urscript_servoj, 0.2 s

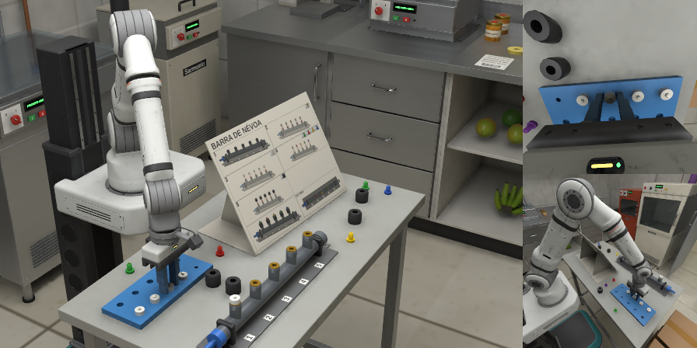R joints 41 30 114 0 36 -41, 423 -312 29, -1 0 -100, 0 -100 0, 27. Torso joints 495. Camera 1303 -1326 987, -47 75 -46, 85 53 -1
servoj([0.7089, 0.5288, 1.9938, -0.0022, 0.6265, -0.7104])
rq_move(192)
set_torso([0.495])

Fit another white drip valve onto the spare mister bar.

rq_move(216)
